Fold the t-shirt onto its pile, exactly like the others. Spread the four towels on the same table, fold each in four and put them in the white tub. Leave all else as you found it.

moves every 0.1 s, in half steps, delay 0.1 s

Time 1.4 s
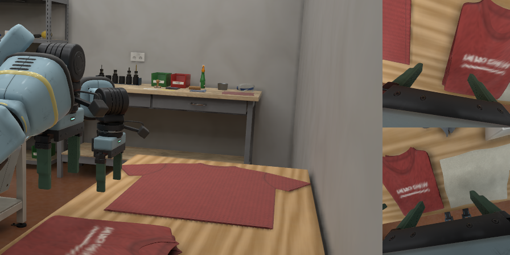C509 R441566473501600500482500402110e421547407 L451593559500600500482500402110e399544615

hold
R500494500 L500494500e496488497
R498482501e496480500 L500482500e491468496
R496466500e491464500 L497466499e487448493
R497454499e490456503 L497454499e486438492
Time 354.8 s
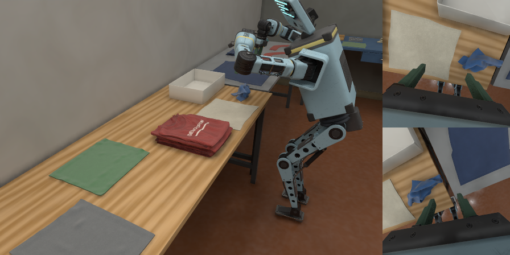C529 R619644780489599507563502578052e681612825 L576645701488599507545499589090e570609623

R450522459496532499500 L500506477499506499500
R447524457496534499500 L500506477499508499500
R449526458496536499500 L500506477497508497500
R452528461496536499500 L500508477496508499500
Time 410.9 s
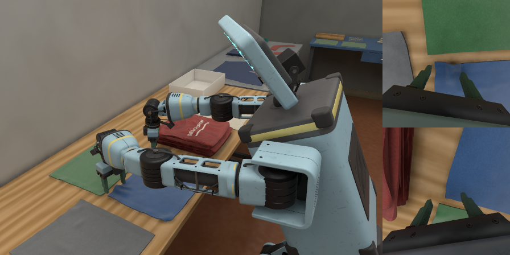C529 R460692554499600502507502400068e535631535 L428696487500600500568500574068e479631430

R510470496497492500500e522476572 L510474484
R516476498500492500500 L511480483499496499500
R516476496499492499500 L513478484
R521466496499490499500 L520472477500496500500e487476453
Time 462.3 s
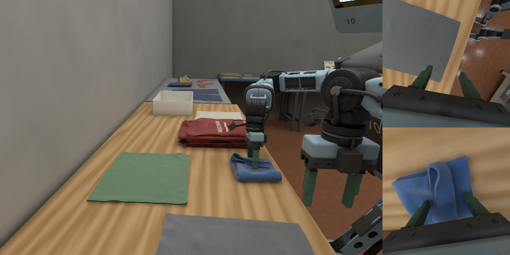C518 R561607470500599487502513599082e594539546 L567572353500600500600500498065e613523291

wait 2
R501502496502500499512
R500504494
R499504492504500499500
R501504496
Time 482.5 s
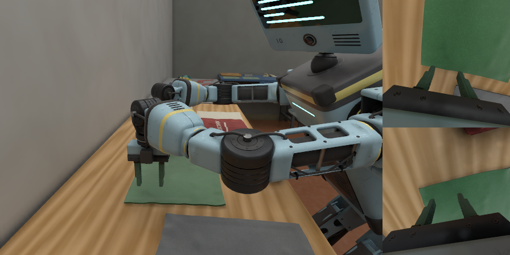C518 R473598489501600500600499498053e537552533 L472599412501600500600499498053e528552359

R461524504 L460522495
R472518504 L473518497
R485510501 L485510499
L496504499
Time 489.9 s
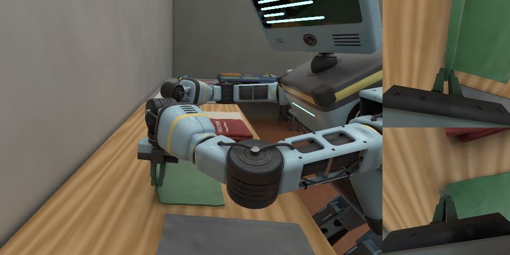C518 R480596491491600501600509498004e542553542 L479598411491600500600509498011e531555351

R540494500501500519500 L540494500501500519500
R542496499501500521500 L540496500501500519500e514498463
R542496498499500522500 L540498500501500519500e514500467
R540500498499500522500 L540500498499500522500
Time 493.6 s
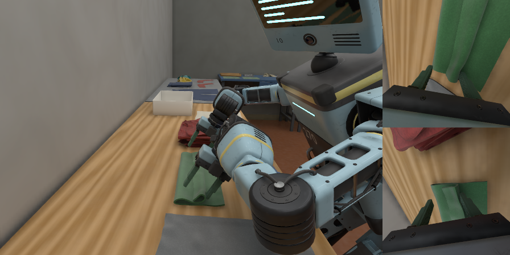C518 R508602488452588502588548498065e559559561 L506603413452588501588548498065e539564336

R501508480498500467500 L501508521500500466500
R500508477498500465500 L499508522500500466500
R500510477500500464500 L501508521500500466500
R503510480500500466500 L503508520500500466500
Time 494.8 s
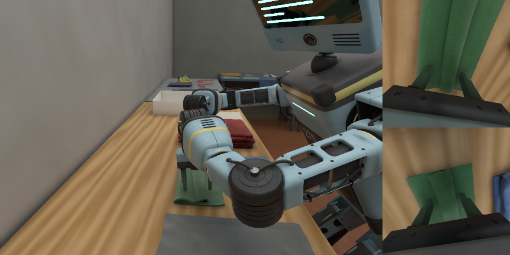C518 R510606479508600499600492498065e545560545 L508607422509600500600491498065e533565351

R500500500 L502500499
R508500499 L508500497e498490494
R517500500501500497500 L516502498e498484490
R524502502 L525502497499500498500e500484487
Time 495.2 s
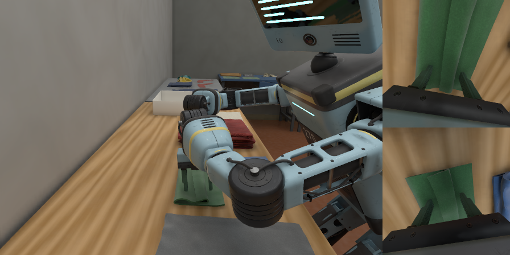C518 R510606479508600499600492498065e545561545 L509607422509600500600491498065e533564351

R529502502 L528502496e502490487
R535502502499500498500 L533500497499500498500
R537500502501500496500 L537500497
R537500503501500496500 L538500495501500496500
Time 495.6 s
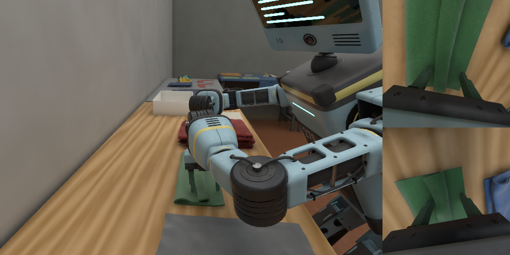C518 R516607480510600500600490498065e547561547 L515608422510600500600490498065e533562348

R540500505501500496500 L540500492
R541498506 L540500492501500496500
R536496506499500496500 L537498495
R527492505499500498500 L528494496499500498500e501492491
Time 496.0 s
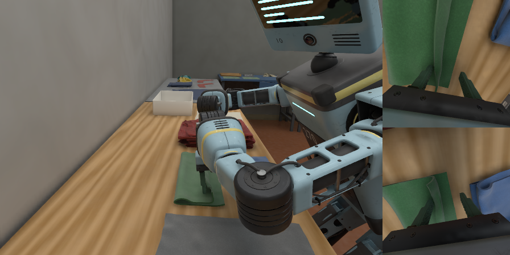C518 R525606481512599500599488498065e550562550 L524608420512599500599488498065e534564345

R520488503501500502500 L519488495498500501500e497478491
R514480503501500504500e502482510 L513478495499500504500e495468491
R510472503499500504500 L510470498e495470493
R504472501499500504500 L506472500499500504500
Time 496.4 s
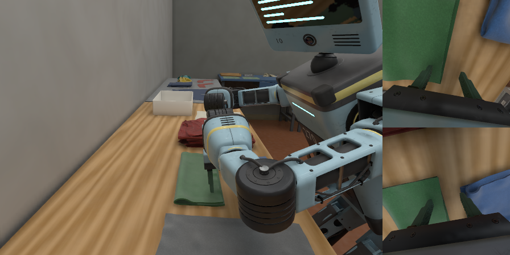C518 R530604482511599500599489498065e551560553 L529605419511599500599489498065e534560343

R502480499 L502480499
R500490500 L500490500
R500496500500500500500
hold
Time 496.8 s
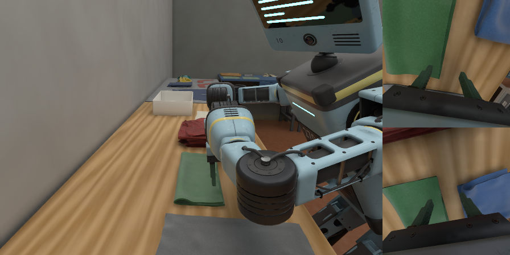C518 R531599482509600500600491498065e551558553 L530600419509600499600491498065e534557343

hold
R497494491500492500497 L498494488501500502500
R494488479499484503500 L497488474
R490484467499478504500e476484475 L496482461501500502500
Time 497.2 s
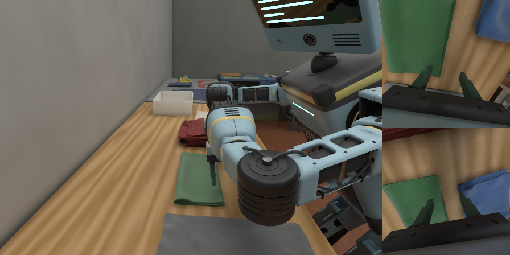C518 R530598480509600500600491502062e550557553 L529599417508600500600492498065e534557342

R488484462499472504500e470470470 L496480455499500504500
R486482456497468503500e470474464 L494478449499502504500
R485482452497466503500 L493476447501502504500
R485484452498466505500 L493476447501500504500
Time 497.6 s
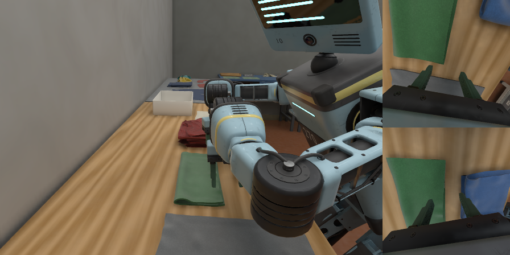C518 R528594471506600500597494524062e544553546 L528595407505600500600495497065e538554333

R485486452498466505500 L493478447499500504500
R485488452498466505500 L494478449499500504500
R484492450499464504500 L495480451499500504500
R484496450499464504500 L493480451499500504500
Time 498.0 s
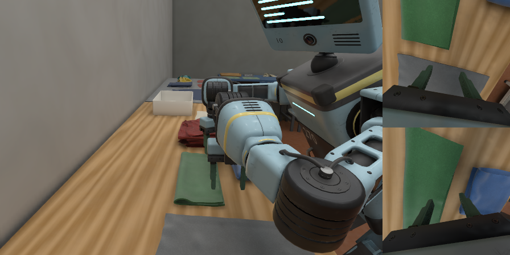C518 R524591461502600500587498549062e538551536 L527590395502600500600498497065e544551323

R484498450498466505500 L492482454
R482500451497466503500 L492482456
R482502451498464501500 L493482458
R483504449500464500500 L493484458
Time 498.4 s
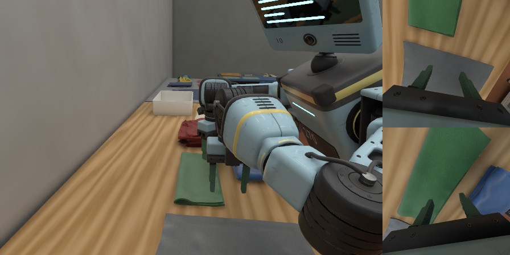C518 R520591450500600500571500571062e534550526 L525585385500600500600500497065e551548315

R485506448500466500500 L493484458
R483508449500466500500 L493484458
R484510450500466500500 L492486460e526486478
R483512449498464501500 L493486462
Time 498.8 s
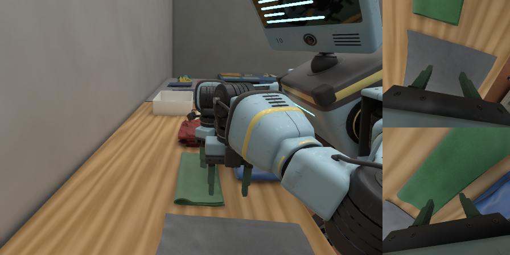C518 R517593438500600500549499587062e531550514 L523582376500600500600500497065e557547309

R483514449498464501500 L493486462
R483518449500466500500 L493488462501500502500
R482520449499466503500 L491488465
R482520451499468503500 L493490469
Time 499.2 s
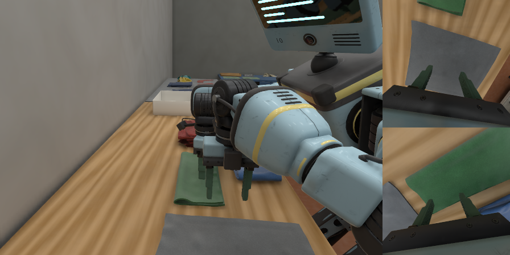C518 R513596427501600500524500597062e530550503 L522579367500600501600500497065e562544305

R485518459500472500500 L493490475
R490514467500478500500 L495494481
R492512477498486501500 L497496486
R495506487498492501500
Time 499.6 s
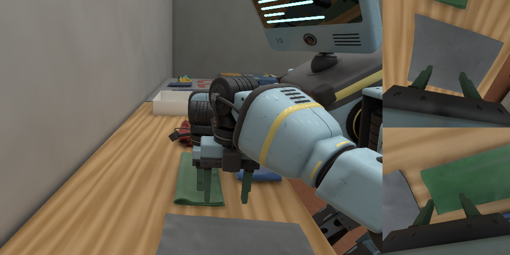C518 R510600418500600500504500600062e530551493 L520577362500600501600500497065e566544303

L499500498
hold
L500500500
R500502500
R500508500
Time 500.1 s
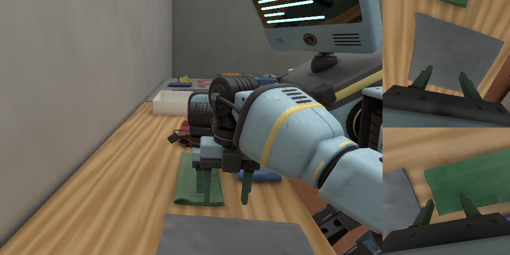C518 R509600417500600500502500600062e530551491 L520577361500600501600500497065e566544302

R501518502
R499530503503502501500
R499536503
R501530502
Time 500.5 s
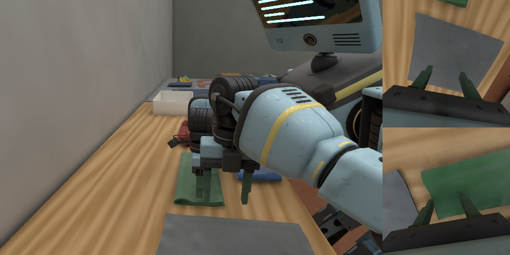C518 R509605417500600501503499600062e530553491 L520577362500600501600500497065e566544302

R499520503
hold
R500502500
R500502500502500499500
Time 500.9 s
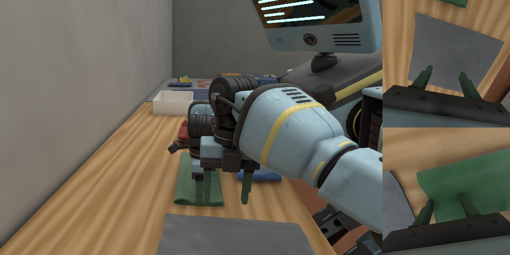C518 R509609418500600501503499600062e531555491 L520577361500600501600500497065e566544302

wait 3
R500502500
R500504500
R500506500
hold
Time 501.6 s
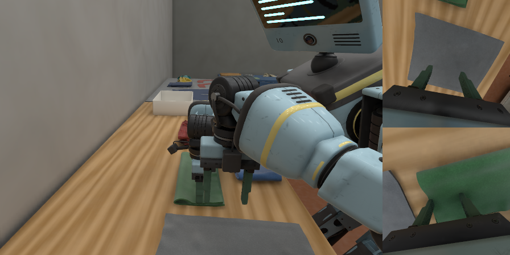C518 R509609418500600501503499600061e531555491 L520577361500600501600500497065e566544302

hold
R500504500500500500490
R500504506500500500490
R500506513500500500490
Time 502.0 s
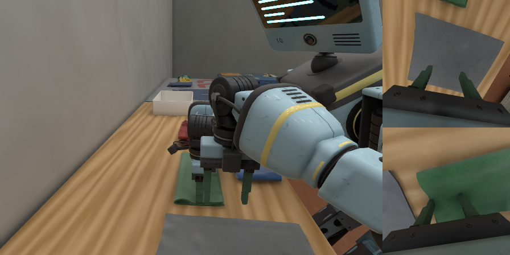C518 R509609418500600501502499600052e531555491 L520577361500600501600500497065e566544302

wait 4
R499504504
hold
hold
hold
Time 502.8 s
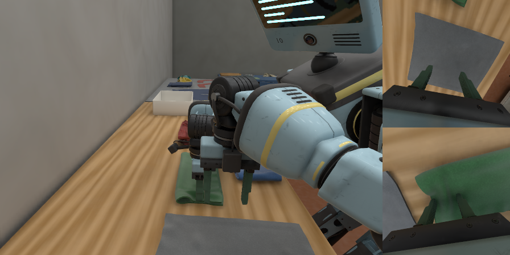C518 R509609419500600501502499600048e531555493 L520577361500600501600500497065e566544302

R500506506502500499490
R500506513502500499490
R500506513502500499494
hold
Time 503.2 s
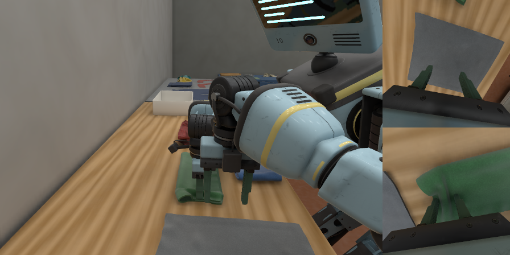C518 R509609420500600501502499600038e531555494 L520577361500600501600500497065e566544302

hold
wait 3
R499506504502500499490
R500506511
R500506511
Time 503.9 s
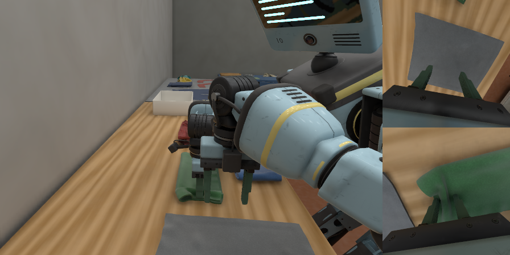C518 R509609421500600502502498600029e531555494 L520577361500600501600500497065e566544302

R500506506500500500497
hold
hold
hold
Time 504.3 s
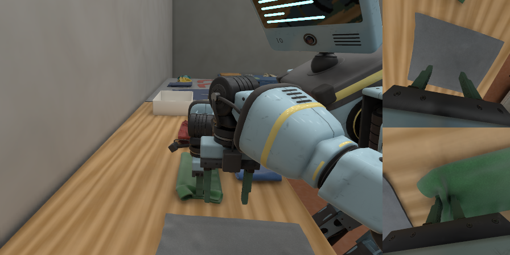C518 R509609422500600502502498600023e531555495 L520577361500600501600500497065e566544302

hold
R500506506502500499490
R500506513502500499490
R499508515500500500492
R500506511500500500493
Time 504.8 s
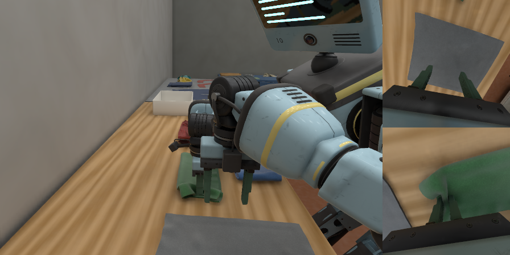C518 R509609423500600502502498600011e531555496 L520577361500600501600500497065e566544302

R499506504500500500495
R499508503502500499494
R499506503502500499495
hold
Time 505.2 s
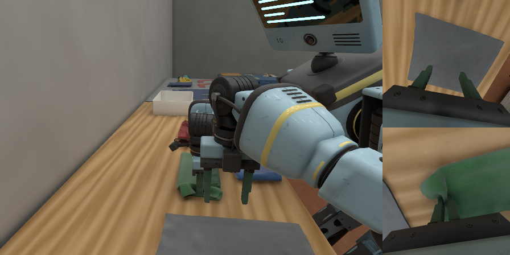C518 R509609424500600502502498600010e530555497 L520577361500600501600500497065e566544302

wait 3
R499498503
R498492507
R499486509498502501500
R499476509
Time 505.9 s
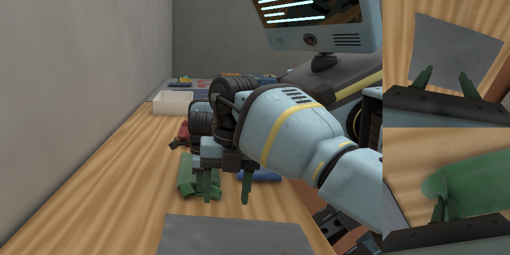C518 R509608425500600502502498600009e530555498 L520577361500600501600500497065e566544302

R500470511497500499500
R502472510
R500478506497500499500
R499486504
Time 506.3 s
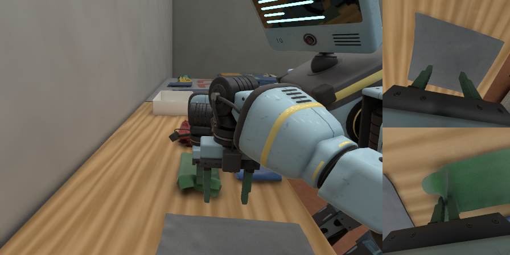C518 R509602427500600501503499600009e530552501 L520577362500600501600500497065e566544302

hold
R500498500
hold
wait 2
R500490506498500501500
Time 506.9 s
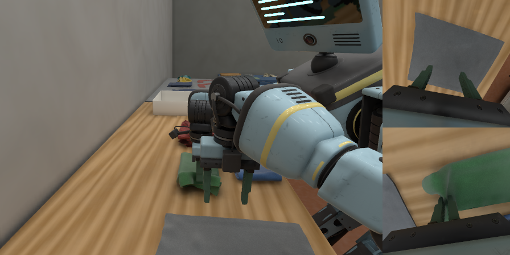C518 R509601428500600500503500600009e530552502 L520577361500600501600500497065e566544302

R500478513496500499500
R501470521494500500500
R501468527494500500500
R501468532492500501500
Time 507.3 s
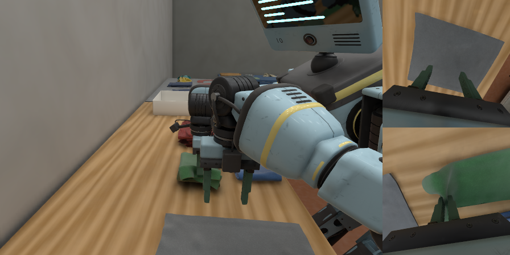C518 R510596431500600497503503600009e530550506 L520577361500600501600500497065e566544302

R500472534491498499500
R500480536489498500500
R499486539485500501500
R501492542481500501500
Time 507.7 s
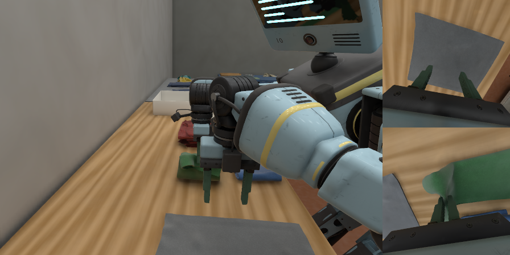C518 R510590439499599489502511599009e531549516 L520577361500600501600500497065e566544302

R501492544480500499500
R500494547480500499500
R500496547478500499500
R501500544478500499500
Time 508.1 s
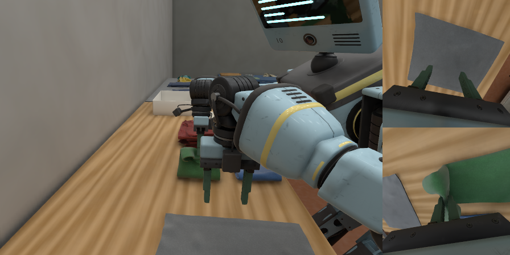C518 R510589449499597474502526597009e536552531 L520577361500600501600500497065e566544302

R501502544479500501500
R499506545479500501500
R499508545477500500500
R501512542477500500500
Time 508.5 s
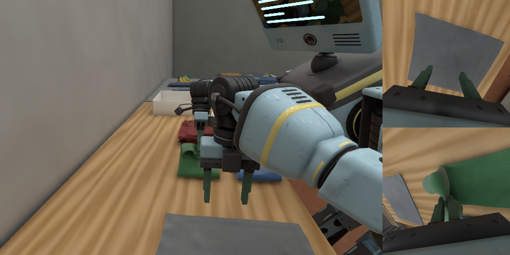C518 R510589459499591459502541591009e545557546 L520577361500600501600500497065e566544302

R501514542478500499500
R500516540483500500500
R499518539485500501500
R501524538485500501500
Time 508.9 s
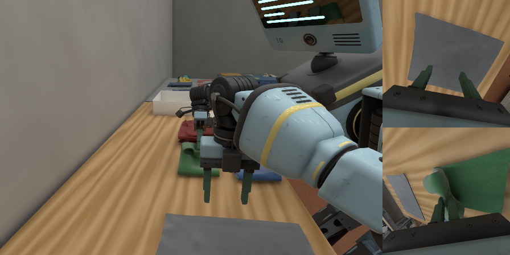C518 R510593468499584446501554584009e556562557 L520577362500600501600500497065e566544302

R501528538487500498500
R501530532489500500500
R499530528490500502500
R499524522492500501500
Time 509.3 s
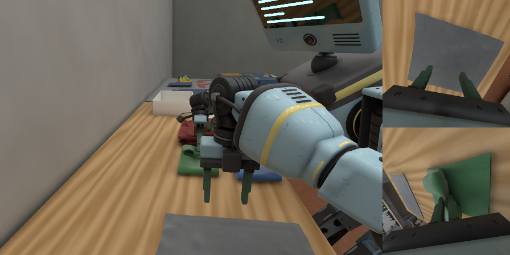C518 R510599476499579438501562579010e564565563 L520577362500600501600500497065e566544302

R501516515
R500508506497500499500
R501504502
hold
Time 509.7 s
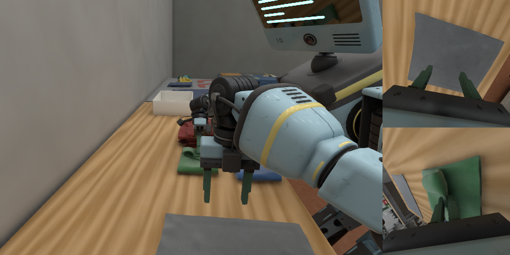C518 R510602478499576436501564576010e568567565 L520577361500600501600500497065e566544302

R500500500
R499498498500500500526
R500494494
R500490489
R500490487
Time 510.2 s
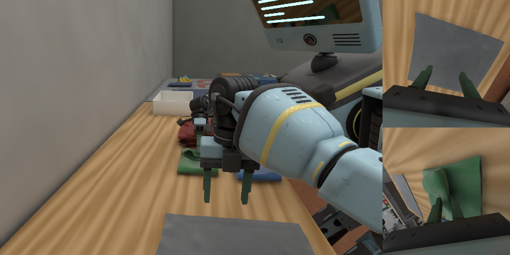C518 R510601478499577436501564577028e568567565 L520577361500600501600500497065e566544302

R500492489
hold
hold
hold
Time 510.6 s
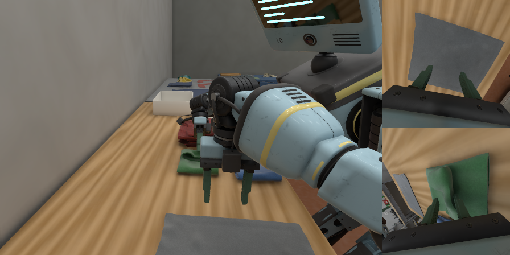C518 R510600476499577436501564577036e566567564 L520577361500600501600500497065e566544302

R499488503506500500500
R500474506513500500500
R500468506517500500500
R499470504523500500500e472468489
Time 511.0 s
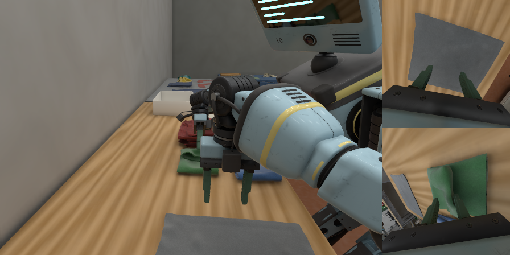C518 R510596477499580441501559580036e565565564 L520577361500600501600500497065e566544302

R500476489530500500500
R499480473534500500500
R498488460536500500500
R498492454536500500500
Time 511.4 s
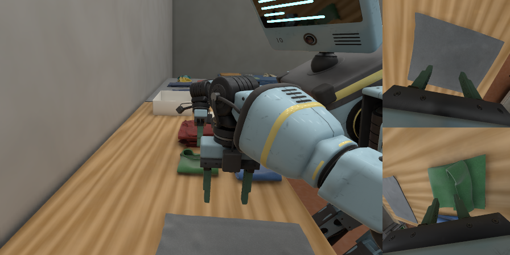C518 R510591473499592461502539592036e556558558 L520577362500600501600500497065e566543302

R501500457536500500500
R501504461536500500500
R499508468533500498500
R499512473530500500500
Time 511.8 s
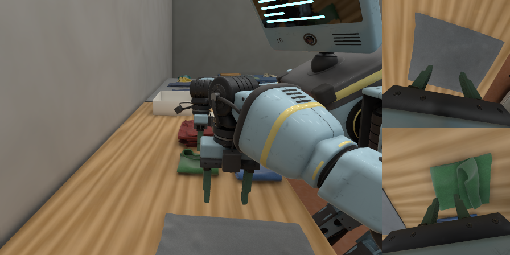C518 R510591464499599487502513599036e542553542 L520577361500600501600500497065e566543302

R501512478523500500500
R501508485517500500500
R501506491
R499502498
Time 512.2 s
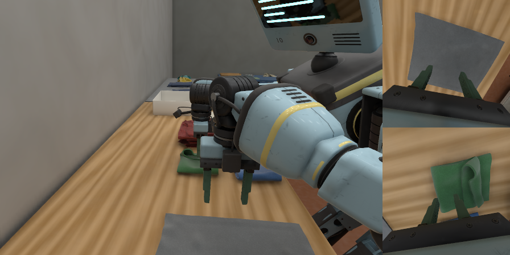C518 R510593460500600504502496600036e536551530 L520577361500600501600500497065e566543302

hold
hold
R499506504502500499472
R500512511
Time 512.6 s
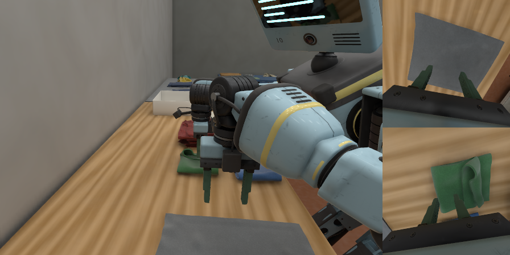C518 R510593460500600503502497600036e536551530 L520577362500600501600500497065e566543302

R498520518502500499500
R499526520504498499500
R499530515
R501532508503500501500
